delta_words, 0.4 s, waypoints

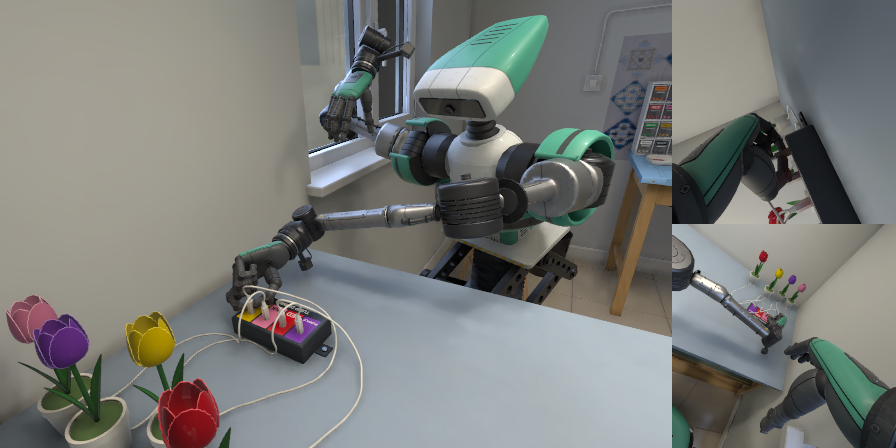R 41 123 855, 0 100 0, -65 0 -76, 96, tips 15 -12 123, 21 106 124, 4 106 125, -13 107 122, -28 104 102. L -175 372 516, 3 36 -93, 100 -2 2, 0, tips 15 -37 105, 18 -57 109, 7 -45 63, -10 -43 56, -21 -42 51. Base. Camera 420, -2 38 92, 100 6 0

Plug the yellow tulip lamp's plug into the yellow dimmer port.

R left 2 near 2 tipaway 0 L left 2 up 4 away 1 tipright 1t504486492i504517489m500500500r500500500l500500500 B500500500
